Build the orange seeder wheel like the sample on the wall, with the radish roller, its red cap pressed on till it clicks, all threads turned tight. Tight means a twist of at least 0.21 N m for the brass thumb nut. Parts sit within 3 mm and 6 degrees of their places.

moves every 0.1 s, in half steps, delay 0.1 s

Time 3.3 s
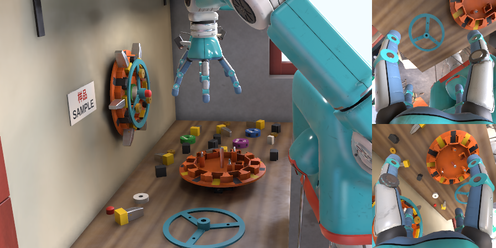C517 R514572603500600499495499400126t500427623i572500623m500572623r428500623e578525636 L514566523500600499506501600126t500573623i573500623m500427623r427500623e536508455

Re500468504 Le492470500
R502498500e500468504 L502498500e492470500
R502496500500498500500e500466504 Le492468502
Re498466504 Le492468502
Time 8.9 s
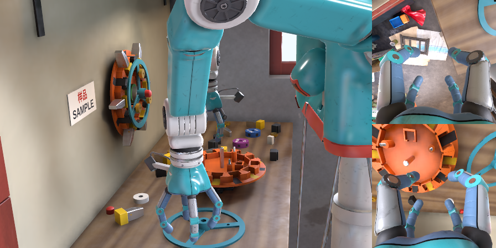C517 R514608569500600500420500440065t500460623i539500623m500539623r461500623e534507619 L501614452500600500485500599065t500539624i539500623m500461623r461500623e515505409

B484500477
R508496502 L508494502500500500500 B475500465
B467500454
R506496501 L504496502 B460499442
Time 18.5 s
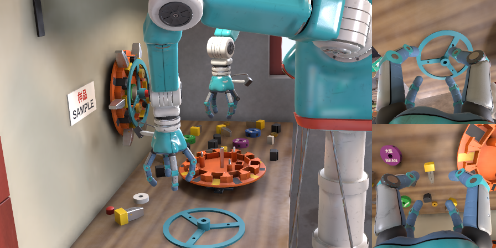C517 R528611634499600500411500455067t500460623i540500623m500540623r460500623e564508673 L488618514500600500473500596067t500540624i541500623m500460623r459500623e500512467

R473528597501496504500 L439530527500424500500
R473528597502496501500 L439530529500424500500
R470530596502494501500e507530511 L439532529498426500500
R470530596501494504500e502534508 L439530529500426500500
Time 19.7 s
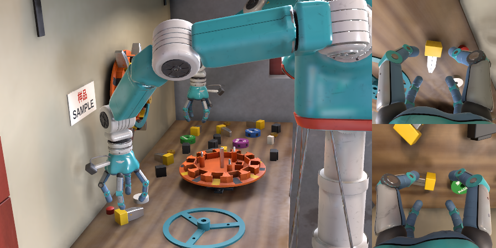C517 R509632696494600501415496448067t500460623i540500623m500540623r460500623e568536678 L459635528500600500400500506067t500540624i541500623m500460623r459500623e498537487

R496508516
hold
hold
L502498500
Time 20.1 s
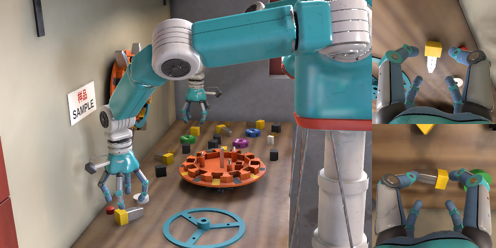C517 R507635701494600501415495447067t500460623i540500623m500540623r460500623e566541676 L459634528500600500400500507067t500540624i541500623m500460623r459500623e498537487

hold
hold
R502494500
hold
R502494501
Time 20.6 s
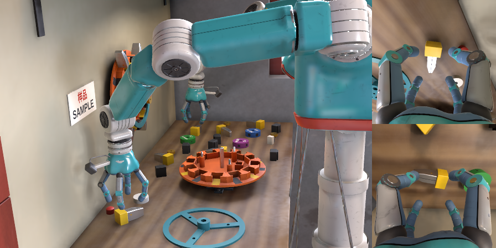C517 R507634701494600502415495447067t500460623i540500623m500540623r460500623e566541676 L459635528500600500400500507067t500540624i541500623m500460623r459500623e498537487

hold
hold
hold
R503502497500510502500
R505508497499520502500
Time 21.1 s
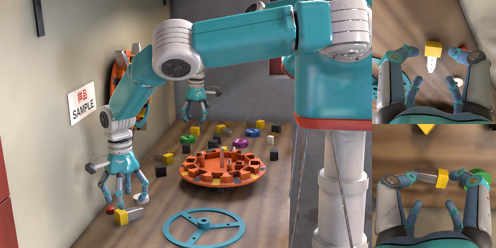C517 R507634701494600502415495448067t500460623i540500623m500540623r460500623e566541677 L459635528500600500400500507067t500540624i541500623m500460623r459500623e498537487

R508518498498524500500
R506526499498524500500t500504500i496500500m500496500r504500500e489516488
R504530499498516500500t500505500i495500500m500495500r505500500e490522486
R501526498i495500500m500495500r505500500
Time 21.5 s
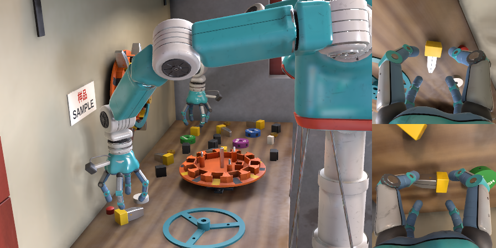C517 R508638701493600502408494461066t500460623i540500623m500540623r460500623e566543676 L459634528500600500400500507067t500540624i541500623m500460623r459500623e498537487

R504516499t500504500i495500500m500495500r505500500
Rt500504500i495500500m500495500r505500500
Rt500504500i495500500m500495500r505500500
Rt500504500i495500500m500495500r505500500
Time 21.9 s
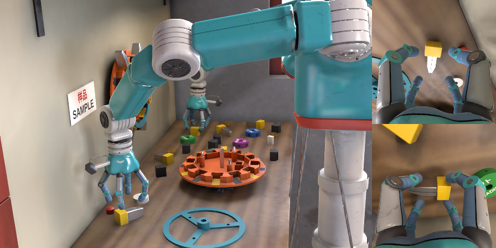C517 R508642701493600501407494464053t500467623i533500623m500533623r467500623e565546674 L459635528500600500400500507067t500540624i541500623m500460623r459500623e498537487

Rt500504500i495500500m500495500r505500500
Rt500504500i498500500m500498500r505500500
Rt500504500i501500500m500501500r505500500
Rt500504500i501500500m500501500r505500500
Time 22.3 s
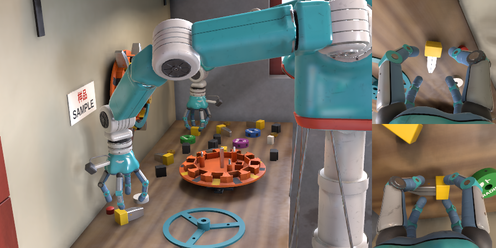C517 R508642701493600501407494464046t500471623i530500623m500531623r472500623e565546674 L459635528500600500400500507067t500540624i541500623m500460623r459500623e498537487

Rt500504500r505500500
Rt500504501r505500500
Rt500504501r505500500
Rt500505500r505500500
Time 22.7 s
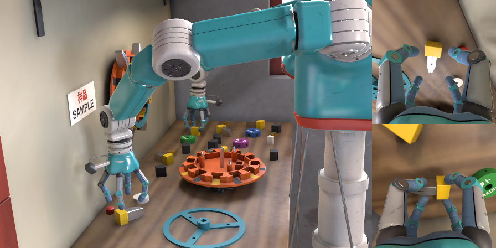C517 R508642701493600501407494464042t500476623i532500623m500532624r477500623e565546674 L459634528500600500400500507067t500540624i541500623m500460623r459500623e498537487

Rt500502499i496500499m500496499r503500499
Rt500506497i490500497m500490497r509500496
R502494500t500510495i484500495m500484495r515500493
R503480497t500512494i483500494m500483494r517500491
R504464491t500511495r516500492
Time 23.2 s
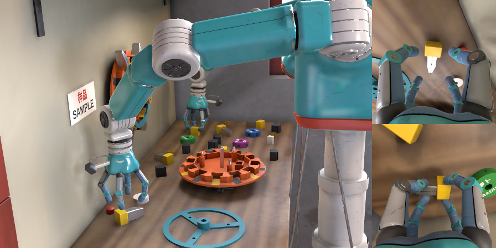C517 R508642701493600501407494464036t500479623i529500623m500529623r480500623e565545675 L459635528500600500400500507067t500540624i541500623m500460623r459500623e498537487

R511458460500498498500
R519462427499496496500r514500494
R524468404499494496500
R526474395499494496500e496440501
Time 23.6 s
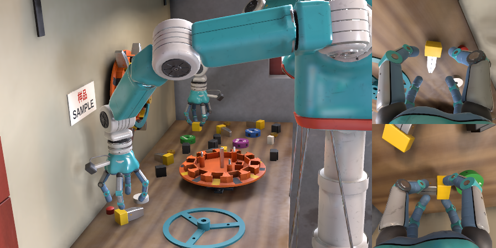C517 R510635692495600501407495462036t500479623i529500623m500529623r481500622e567535678 L459634528500600500400500507067t500540624i541500623m500460623r459500623e498537487

R527476392497494497500e490446492
R527476392497492495500e487454489
R529478392497492495500e489468490
R527476392497494495500e489478490
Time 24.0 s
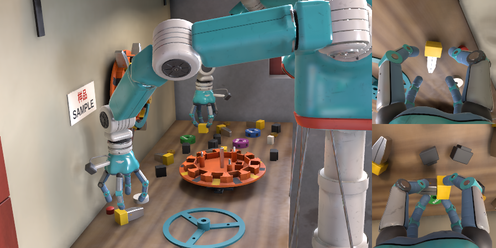C517 R516630667498600500410498457036t500479623i529500623m500529623r481500622e565522676 L459635528500600500400500507067t500540624i541500623m500460623r459500623e498537487

R527476392497494495500e482484486
R527476392499494494500
R527476392499494496500
R527478392497494497500
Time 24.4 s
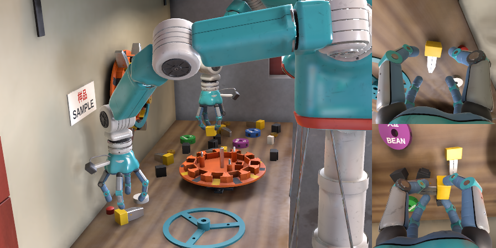C517 R521626647501600499412501453036t500479623i529500623m500529623r481500622e562519674 L459634528500600500400500507067t500540624i541500623m500460623r459500623e498537487

R527476394497494495500i485499495r514499494
R526476395497494495500i485499495r514499494e456490455
R525478399499494496500i485499495m499485495r514499494
R523484410499494496500i485499495m499485495r514499494
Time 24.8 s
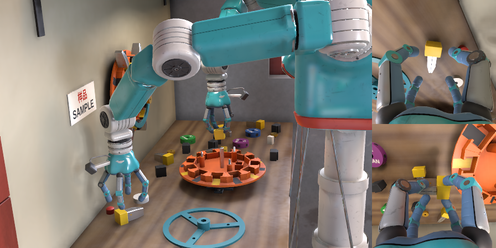C517 R527621621505600498414503448036t500479623i529500623m500529623r481500622e551516663 L459635528500600500400500507067t500540624i541500623m500460623r459500623e498537487

R516500440497496497500i485498494m499485494r514499493
R509516471i485498494m499485494r514498493
R504514491i485498495m499485495r514498494
R501504498i485498495m499485495r514498494
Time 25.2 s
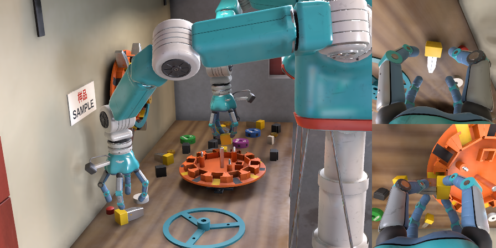C517 R530622610507600497416504446035t500479622i529500622m500528623r481500622e547518659 L459634528500600500400500507067t500540624i541500623m500460623r459500623e498537487

Ri485498495m499485495r514498494
Ri485498495m499485494r514498493
Ri485498495m499485494r514498493
Ri485498495m499485494r514498493
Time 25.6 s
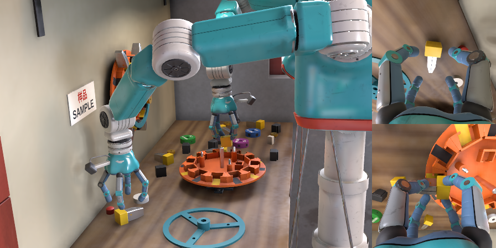C517 R530622609507600497416504446035t500480622i529500622m500528623r481500623e547519659 L459634528500600500400500507067t500540624i541500623m500460623r459500623e498537487

R502502501i485498495m499485495r514498493
R503508503502498500500i484500494
R501512504502496500500m500485495
R500512502
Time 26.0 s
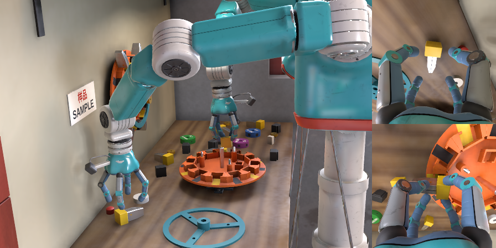C517 R530624610507600497416504446033t500481622i529500623m500528622r482500622e547520659 L459634528500600500400500507067t500540624i541500623m500460623r459500623e498537487

R500510500
R496504499
R498504500502500508500
R508510498505500519500e494500491
